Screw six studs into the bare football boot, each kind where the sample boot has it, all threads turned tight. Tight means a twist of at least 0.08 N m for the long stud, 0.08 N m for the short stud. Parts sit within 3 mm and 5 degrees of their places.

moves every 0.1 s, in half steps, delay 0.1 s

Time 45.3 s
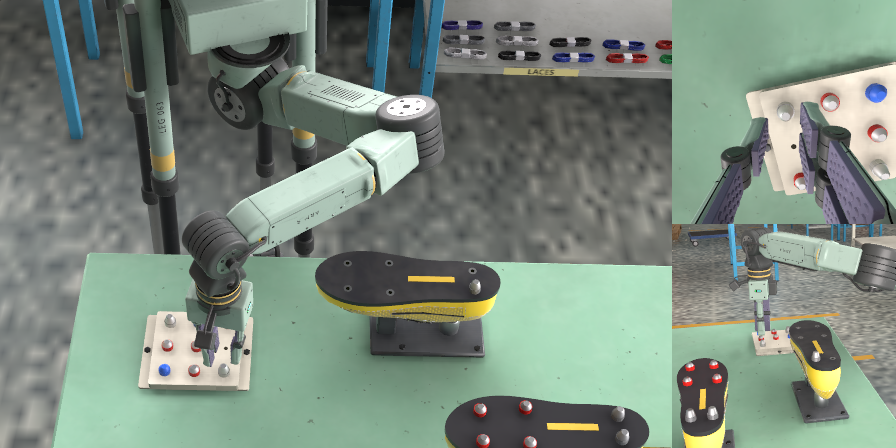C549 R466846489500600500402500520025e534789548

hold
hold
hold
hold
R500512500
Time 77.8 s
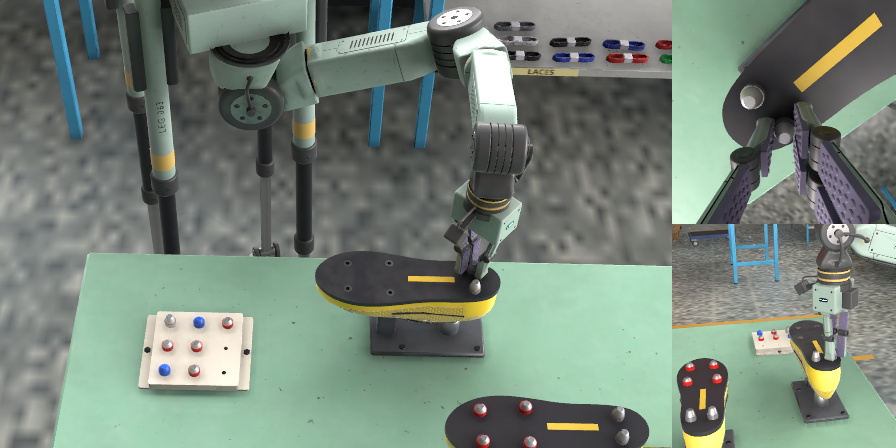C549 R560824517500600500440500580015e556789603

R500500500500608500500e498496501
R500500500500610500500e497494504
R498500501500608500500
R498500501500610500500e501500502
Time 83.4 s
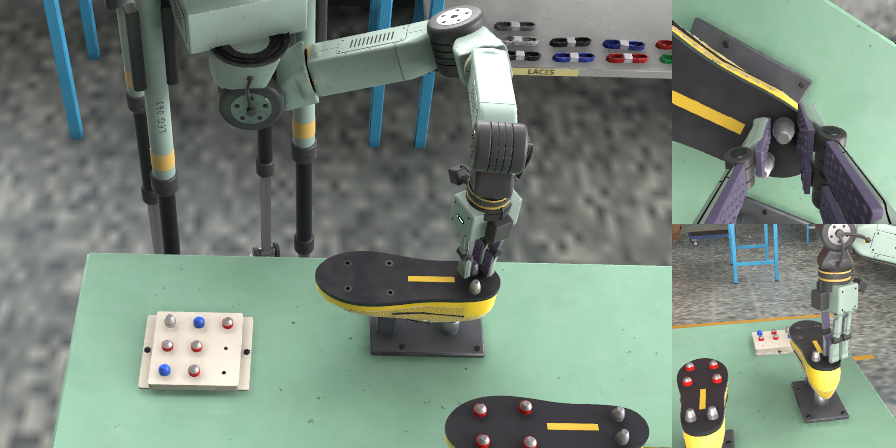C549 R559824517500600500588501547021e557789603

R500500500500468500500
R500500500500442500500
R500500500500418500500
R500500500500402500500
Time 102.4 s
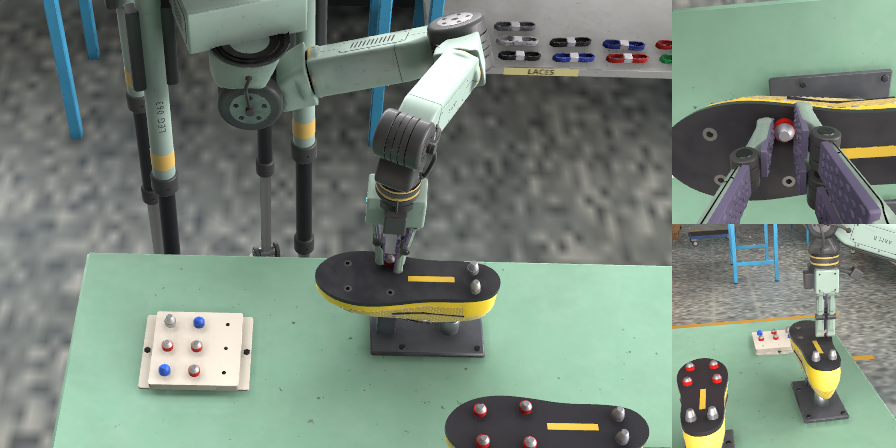C549 R528824520500600501600500492015e556789601

R499498498499450498506
R500500500500420500500e486464516
R500502500500402500500
R500500500498390501500
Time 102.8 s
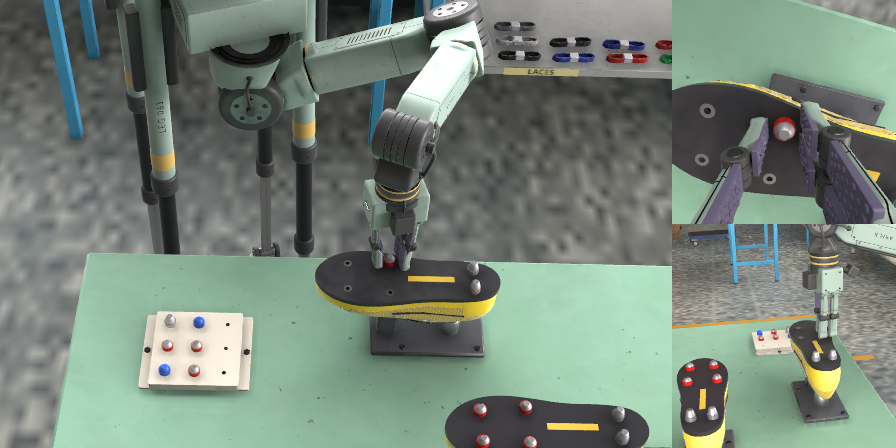C549 R528824520500600500594500533025e555785602

R500500500498388501500e492480511
R502500499500388500500e501500502
R502500499500390500500e500500500
R500500500500388500500e502502499
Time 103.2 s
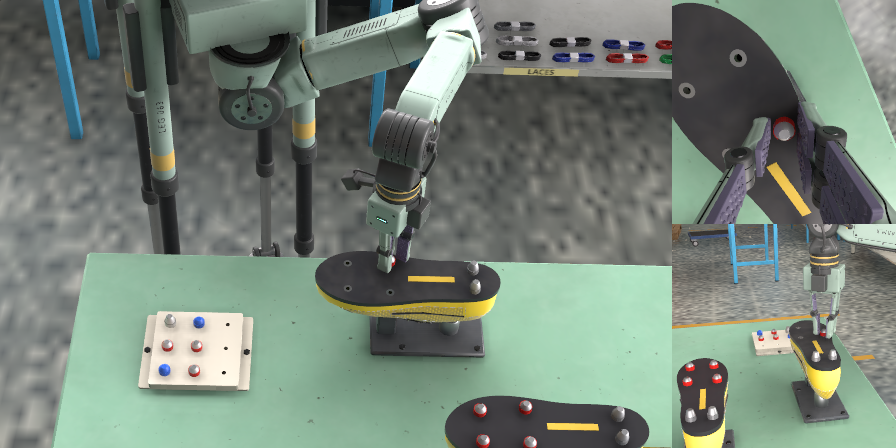C549 R528824519500600500531500595021e553780605

R500498500500390500500e500500500
R500500500500386500500e500502500
R500500500500388500500e501502502
R500500500500388500500e499496503
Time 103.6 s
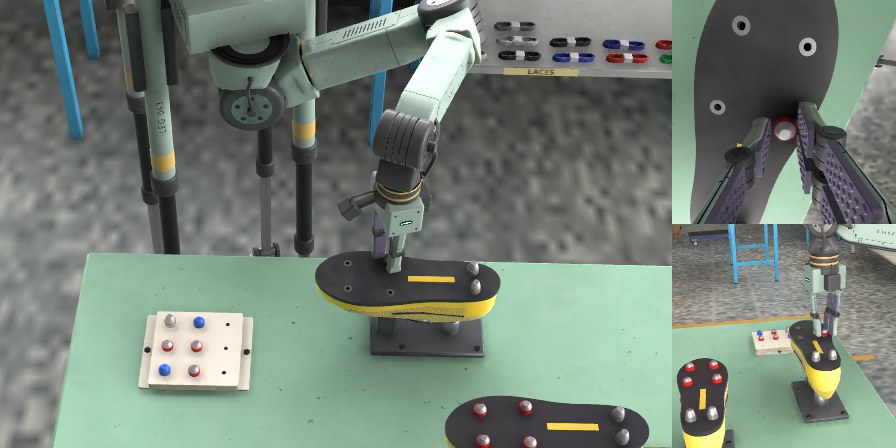C549 R528823520500600500453500588021e553780604

R500500500500388500500e502502499
R500500500500386500500e501500502
R500500500500388500500e501502502
R501500502500388500500e501502502
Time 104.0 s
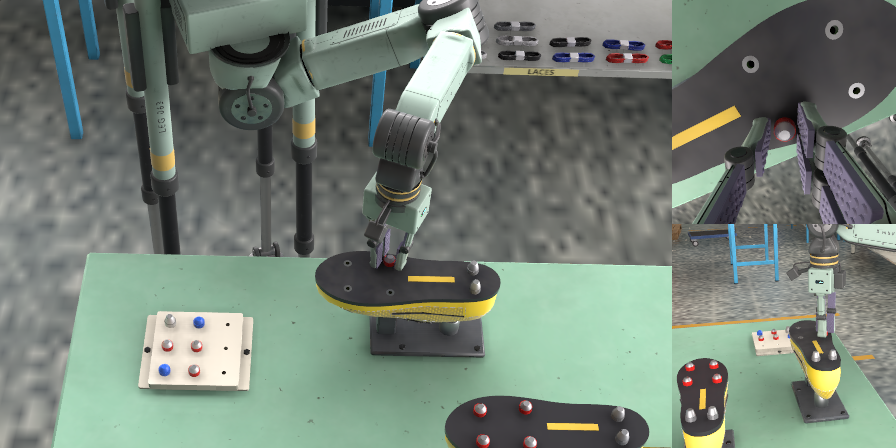C549 R528823520500600500404500527021e553780605

R501500502500388500500e499498503
R500500500500388500500e500500500
R500500500500388500500e498498501
R500500500500388500500e500502500
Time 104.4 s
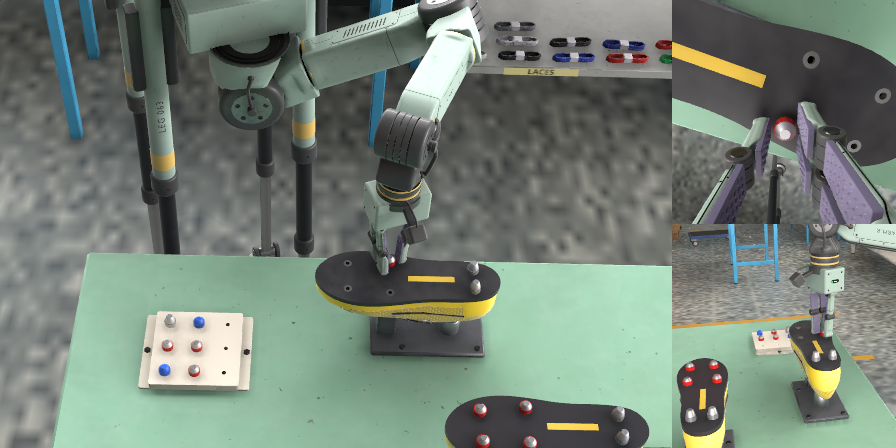C549 R528823520500600500415500447021e553780605

R500500500500390500500e502504499
R500500500500388500500e498496501
R500500500500388500500e500500500
R498500501500388500500e500498500
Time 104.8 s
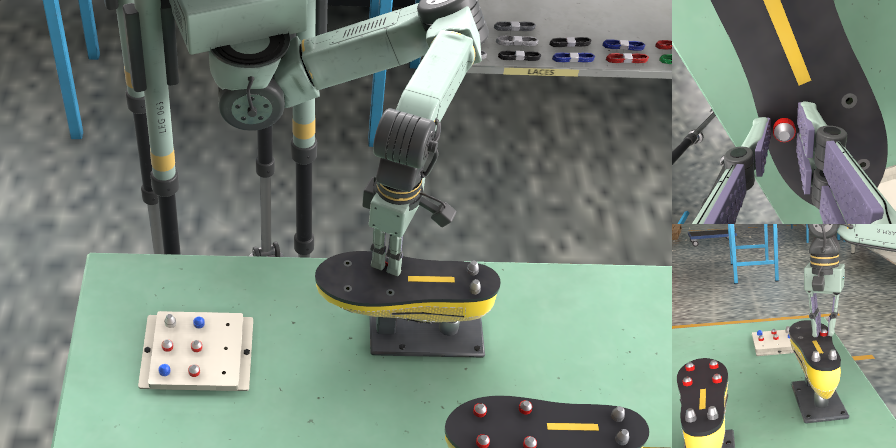C549 R528823520500600500479500402021e553780605

R498500501500390500500e500500500
R500500500500390500500e495490503
R500500500500392500500e498496501
R500500500500410500500
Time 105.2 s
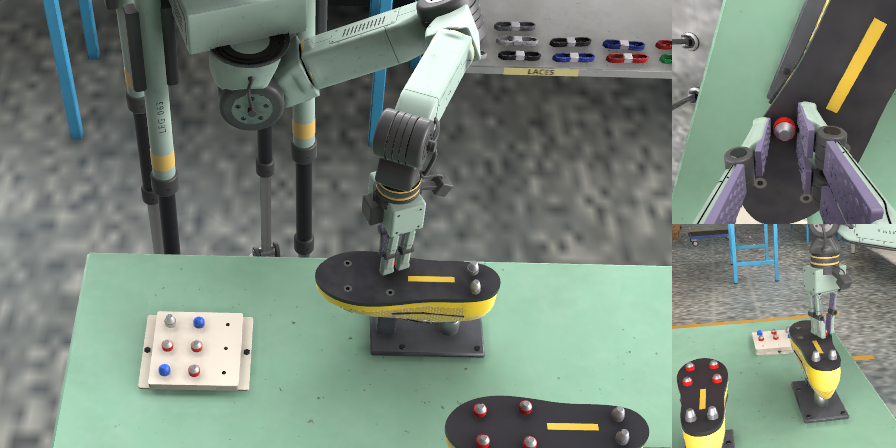C549 R528823520500600500548500412021e552779605

R500500500500440500487
R500500500500488500500
R500500500500532500500e510522493
R500500500500572500500
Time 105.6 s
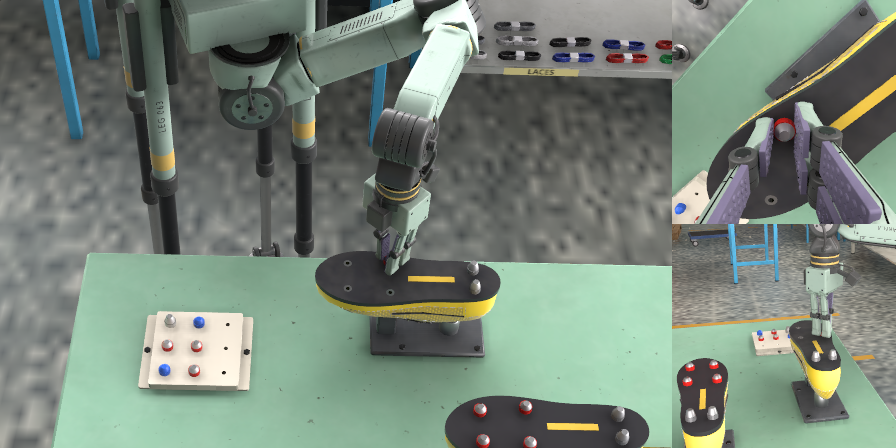C549 R528823520500600500567500426016e552778605

R500500500500596500500
R500500500500606500500
R500500500501608502500
R500500500501606502500e509522491
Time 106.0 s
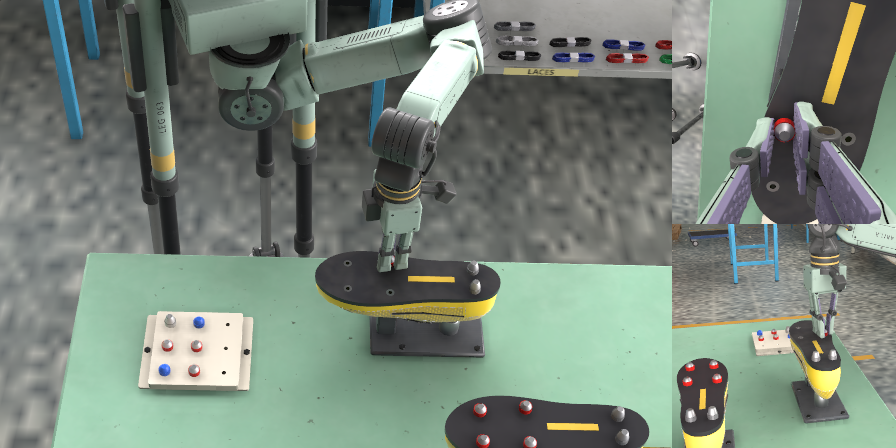C549 R528823520500600500500500400015e556788602

R500500500500606500500e503508496
R500500500500608500500e500498500
R500500500500608500500e501504497
R500500500500608500500e500500500
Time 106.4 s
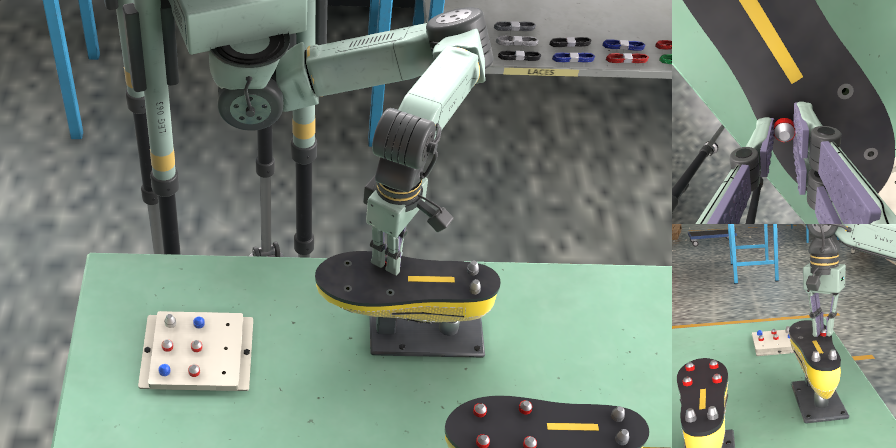C549 R528823520500600500430500429015e556788601

R500500500500608500500e497494504
R500500500500608500500e499496503
R501500502500606500500e500500500
R501500502500608500500e502506495
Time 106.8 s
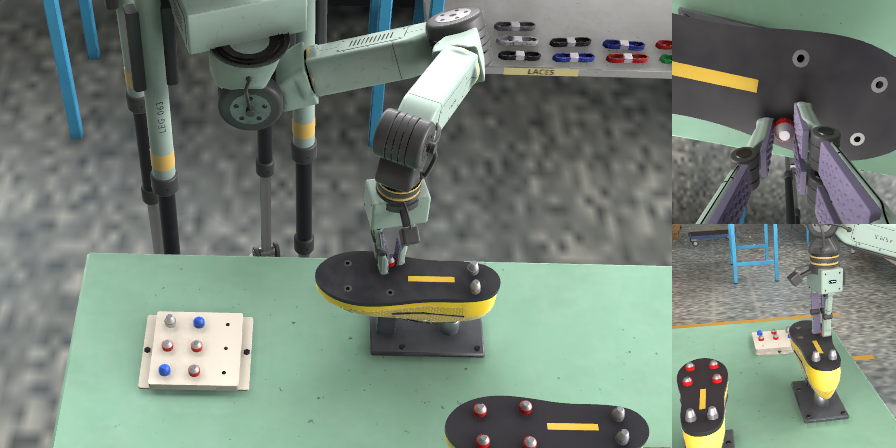C549 R528823519500600500400500499015e556788602

R501500502500608500500e500500500
R501500502500608500500e501502497
R501500502500608500500e496492502
R501500502500606500500e501504497
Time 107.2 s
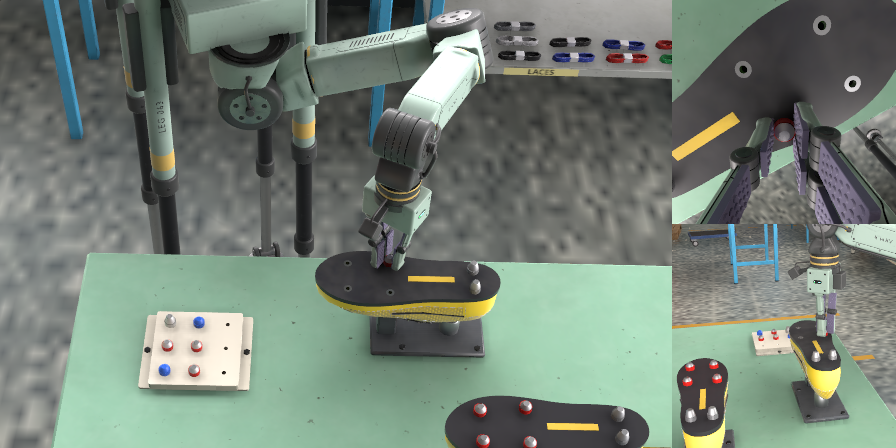C549 R528823519500600500429500571015e556788602

R501500502500606500500e498496501
R501500502500610500500
R503500501499608498500e498496501
R503500501499606498500e498494501
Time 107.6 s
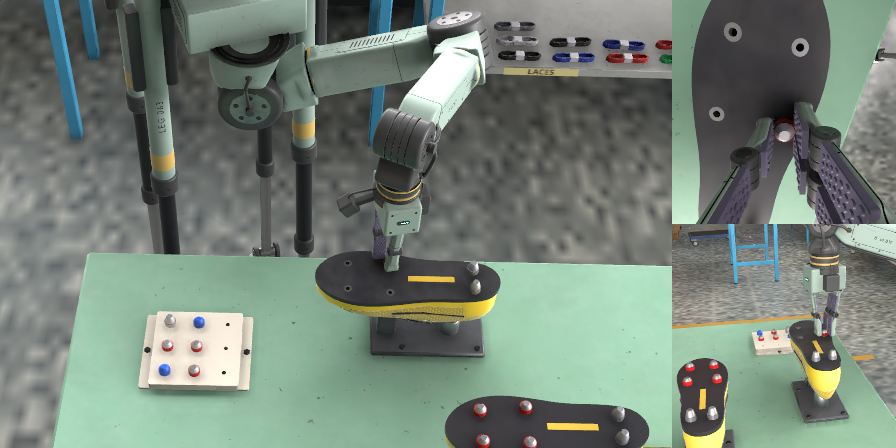C549 R528823520499600500500500600015e556789601

R502500499499606498500e496492502
R502500499500610500500e501504497
R502500499500606500500e500500500
R502500499499606498500e501502497
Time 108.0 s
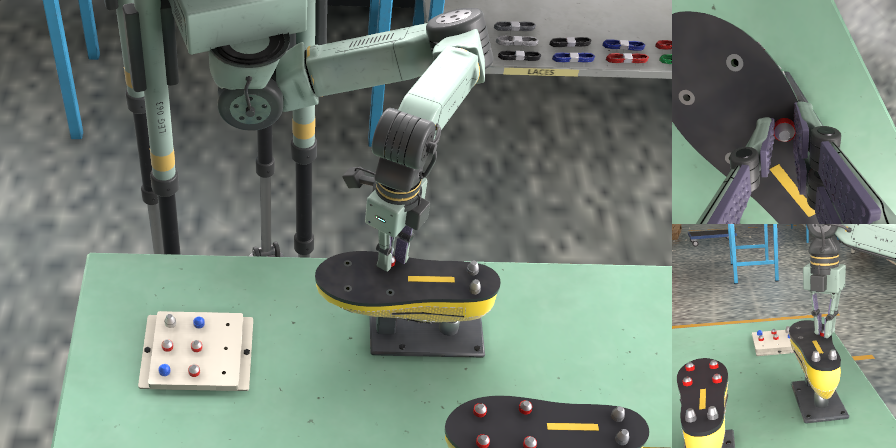C549 R528824520499600500571500571015e556789601

R502500499499606498500e500500500
R502500499500606500500
R502500499500600500500e509528487
R502500499499562498500
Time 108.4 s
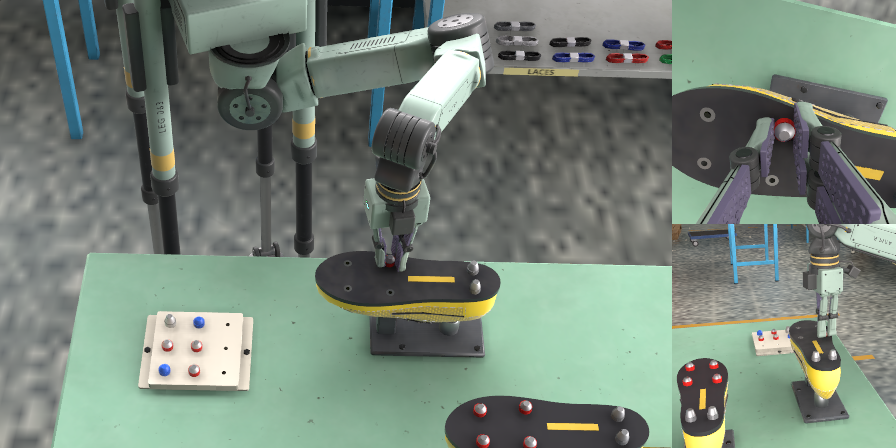C549 R528824520500600500600500503015e557792600

R502500499499524498500
hold
hold
R500500500500476500510
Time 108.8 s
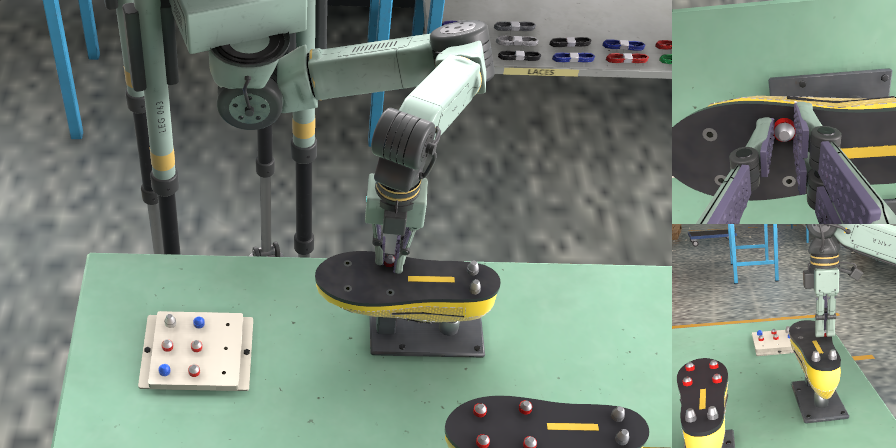C549 R528824520500600500600500492015e557793599

R501500497500450500506
R501500497500422500500
R500500500499402498500e486458521
R501500502499390498500
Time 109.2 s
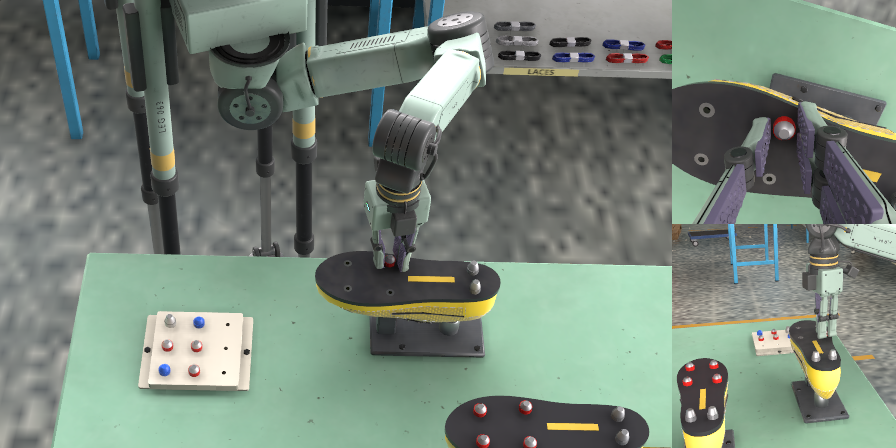C549 R528824519500600500591500542021e556787602

R500500500500388500500
R500500500500390500500e486468512
R500500500500388500500e491480509
R500498500498390501500e499498503
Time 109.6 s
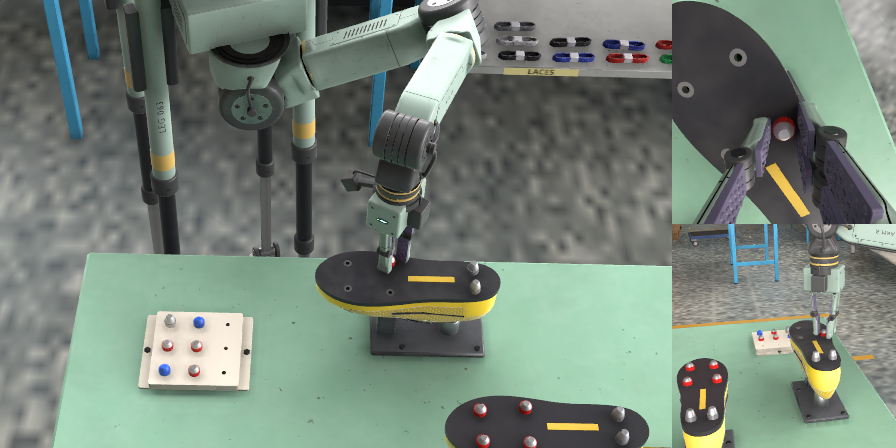C549 R528824520500600500541499591021e553781604

R500498500498390501500e499498503
R500500500500388500500e500500500
R500500500500388500500e501502497
R502500499500388500500e500498500
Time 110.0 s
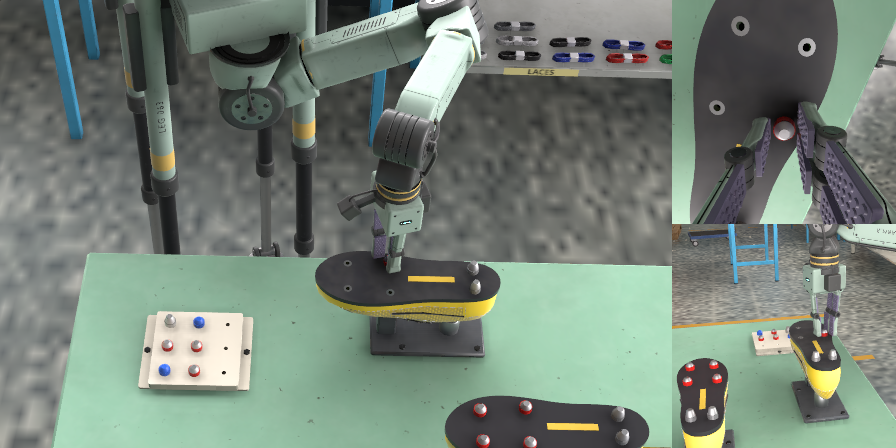C549 R528823519500600500453500588021e553780605

R500500500500388500500e502502499
R501500502500386500500e498498501
R500502500500390500500e499500503
R500500500500390500500e500502500
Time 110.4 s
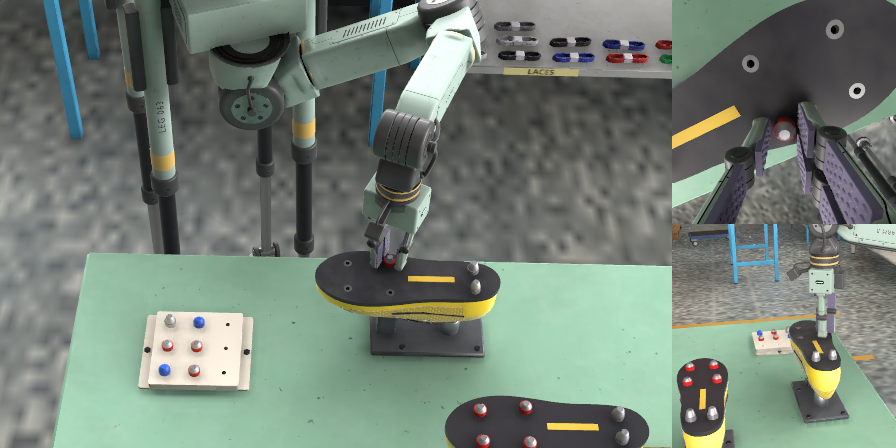C549 R528824520500600500404500527021e552780605

R500500500500386500500e500498500
R501500502500388500500e502502504
R501500502500388500500e499498503
R500500500500388500500e500502500
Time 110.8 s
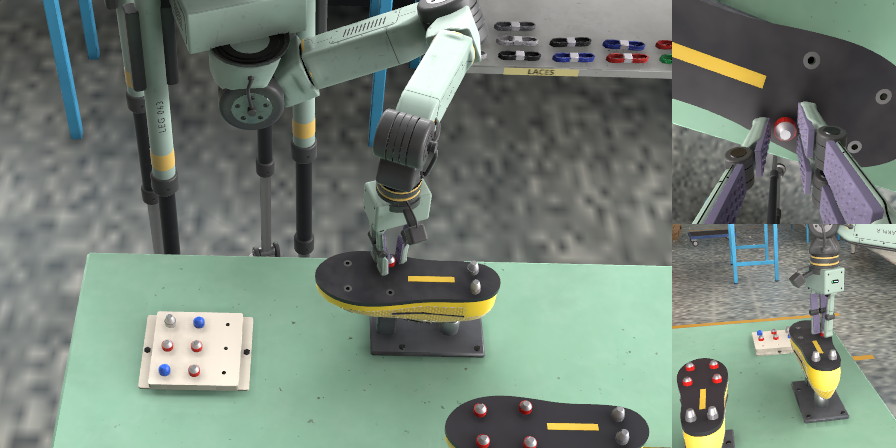C549 R528824520500600500410500457021e553780605

R500500500500390500500e502502499
R500500500500390500500e502504499
R500500500500388500500e502504499
R498500501500388500500e498496501
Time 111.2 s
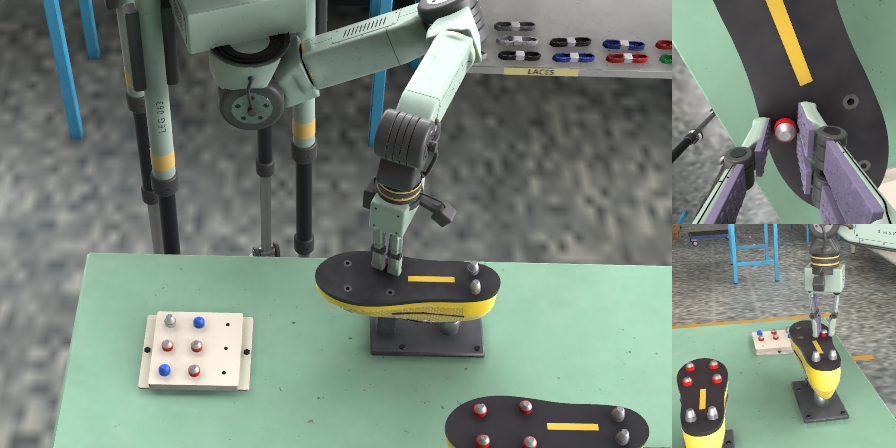C549 R528824520500600500469500405021e553780605

R498500501500388500500e498496501
R500500500500390500500e500500500
R500500500500392500500e498498501
R500500500500410500500
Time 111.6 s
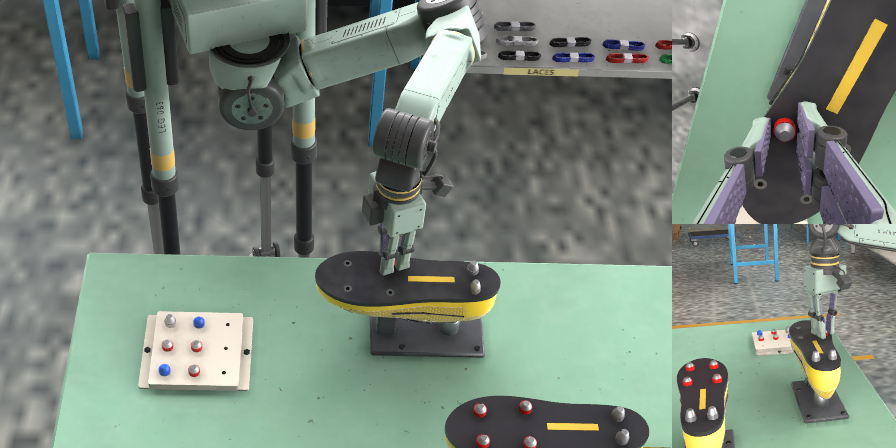C549 R528824520500600500556500417021e552779605

R500500500500440500487e496492502
R500500500500488500500
R499500498500534500500
R500500500500572500500e518538487
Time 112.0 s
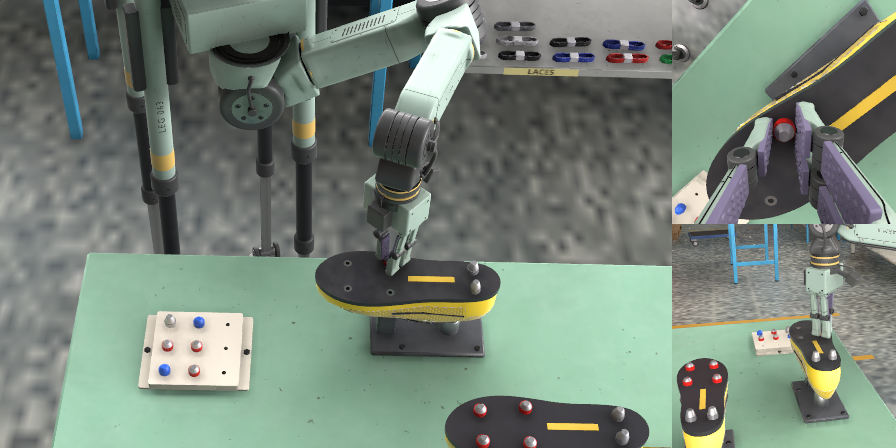C549 R528824520500600500571500429016e552779605

R500500500500596500500
R500500500500604500500
R500500500500606500500e510528488
R500500500500608500500e504514494
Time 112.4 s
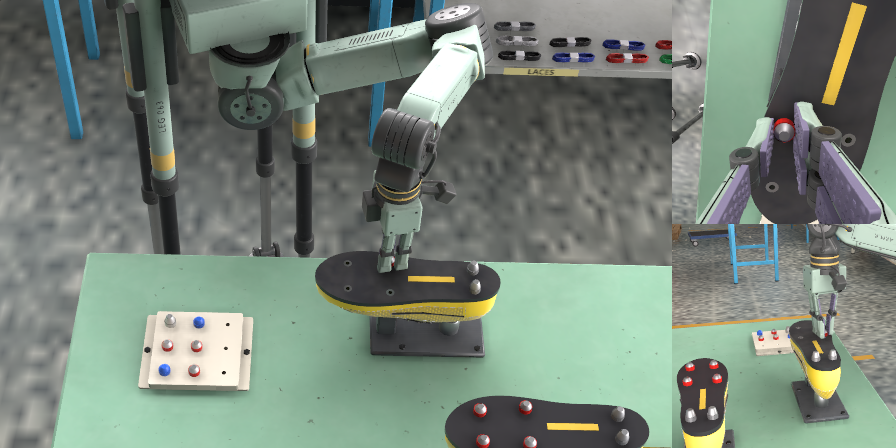C549 R528824520500600500500500400015e556788602

R500500500500606500500e498496501
R500500500500608500500e500500500
R500500500500608500500e500498500
R500500500500608500500e503508496
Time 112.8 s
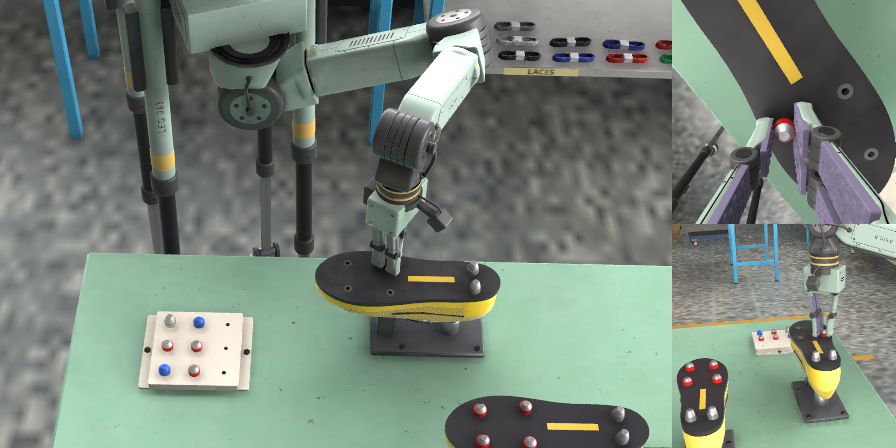C549 R528824519500600500430500428015e556788602

R501500502500610500500e500500500
R501500502500608500500e498498501
R501500502500606500500e496492502
R501500502502606499500e501502497
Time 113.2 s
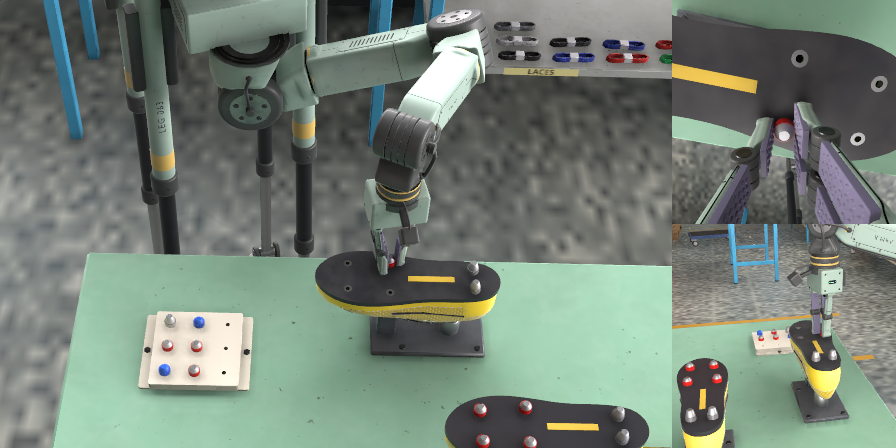C549 R528824519500600499400500499015e556788602

R501500502502608499500e501502497
R501500502500608500500e501504497
R501500502500608500500e498496501
R501500502500608500500e497492504
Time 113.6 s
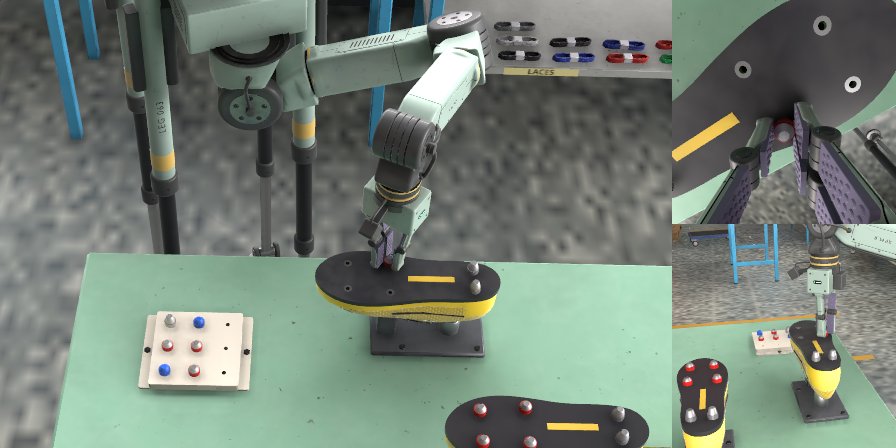C549 R528824519500600500429500571015e556789601

R503500501500606500500e500500500
R500500500502606499500e499498498
R500500500500606500500e501502497
R500500500500610500500e500500500
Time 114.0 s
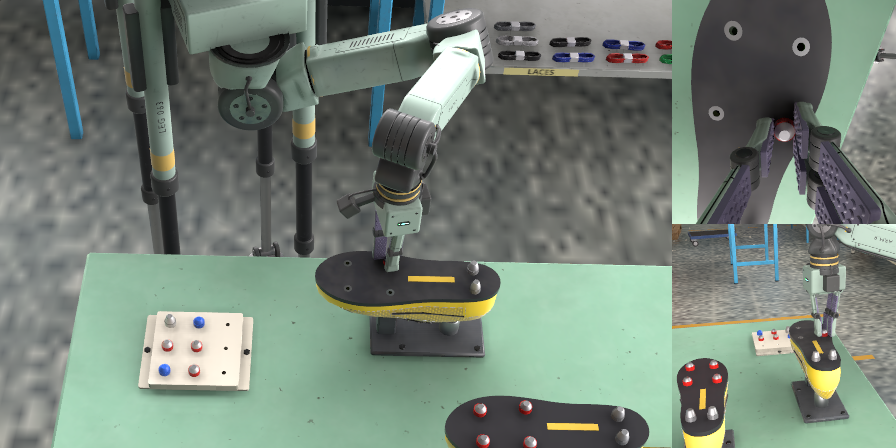C549 R528824520499600500498500600015e556789601

R500500500500610500500e502504499
R500500500499606498500e497492504
R500500500499606498500e500500500
R500500500500610500500e499498503
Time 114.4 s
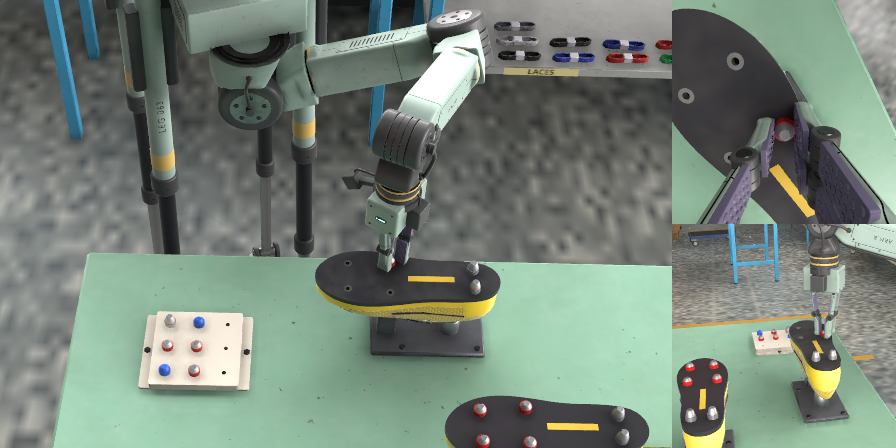C549 R528824520500600500570500571015e556789601

R500500500500608500500e503508496
R500500500500608500500e505516493
R500500500500600500500e502506499
R500500500500564500500
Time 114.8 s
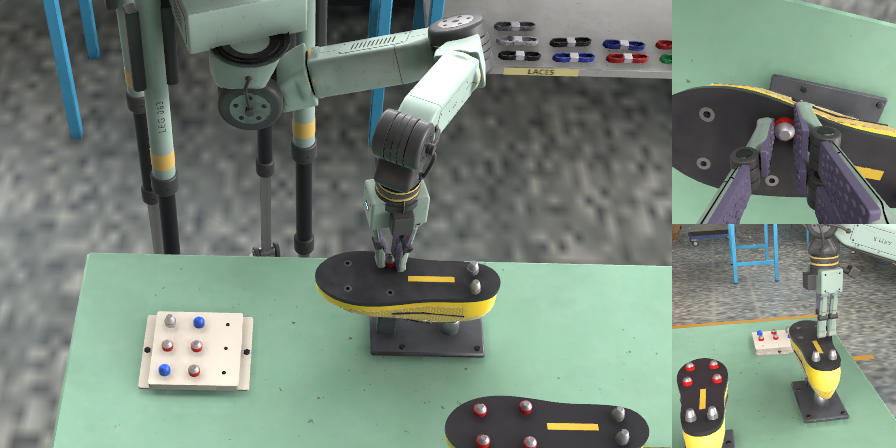C549 R528824520500600500600500503015e557790601

hold
hold
hold
R500500500500478500510
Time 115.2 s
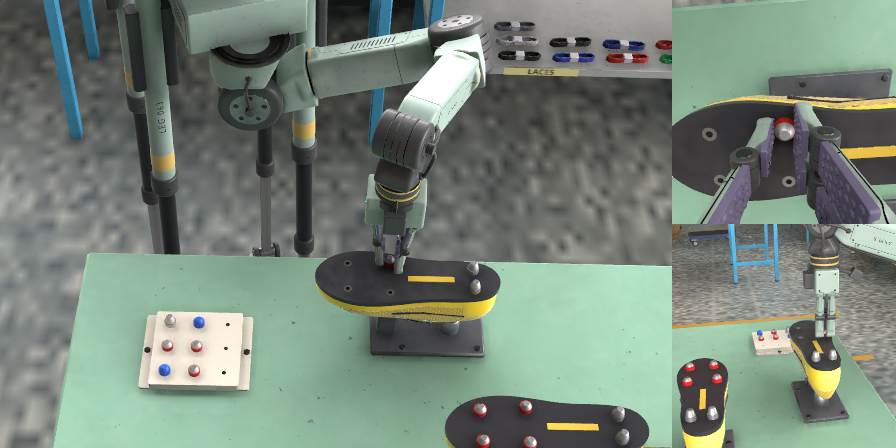C549 R528824520500600500600500492015e557790601

R500500500500454500506
R500500500500426500500e488464517
R500500500500406500500
R500500500500394500500
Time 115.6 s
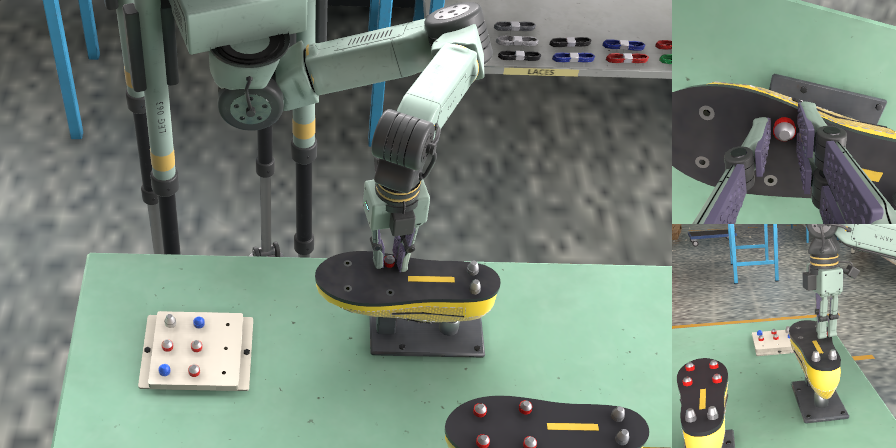C549 R528824520500600500592500539021e554784603

R502500499500392500500e489478510
R502498499500392500500e492484506
R500500500500394500500e499498503
R500500500500394500500e499498503
